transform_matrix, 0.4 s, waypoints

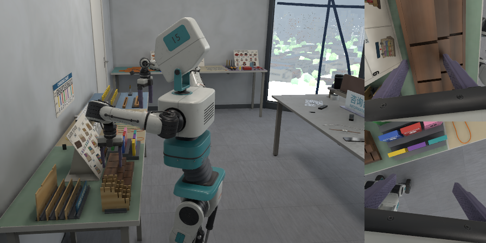R 450 -370 323, 0 0 -100, 0 -100 0, 128. L 460 48 81, 0 0 -100, -91 -42 0, 78. Base. Camera -471 1466 864, 33 -89 -31, -94 -34 0
right matrix: 1.000 0.000 0.000 0.450 0.000 -1.000 0.000 -0.370 0.000 0.000 -1.000 0.323; gripper: 0.128
left matrix: 0.418 -0.909 0.001 0.460 -0.909 -0.418 0.000 0.048 0.000 -0.001 -1.000 0.081; gripper: 0.078
base: 0.000 0.000 0.000

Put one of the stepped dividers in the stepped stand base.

left matrix: 0.418 -0.909 0.000 0.459 -0.909 -0.418 0.002 0.048 -0.002 -0.001 -1.000 0.090
